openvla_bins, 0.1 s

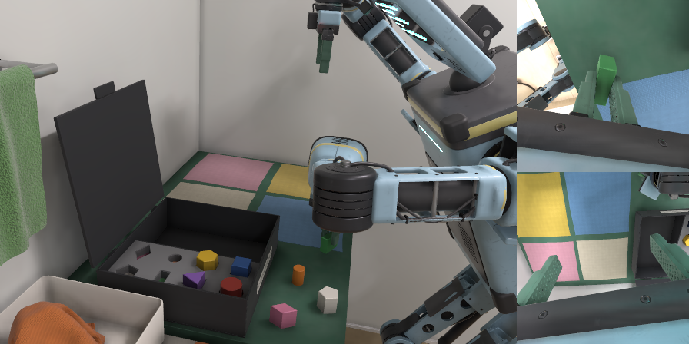R 153 -261 1088, -6 92 40, -6 40 -92, 110. L 172 156 1087, -5 91 40, -75 -30 59, 17. Base. Camera 629, 6 -91 -40

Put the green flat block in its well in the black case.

128 128 128 128 128 128 255 127 117 123 128 128 128 22 128 128 128
